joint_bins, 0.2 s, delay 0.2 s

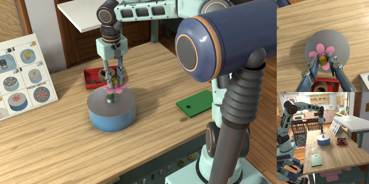R joints 32 31 66 92 -28 77 38, 490 125 186, -2 1 -100, 0 100 1, 28. Torso joints 222. Camera -370 543 932, 65 -40 -64, -53 -85 -1

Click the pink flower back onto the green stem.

127 129 127 129 127 127 129 0 128
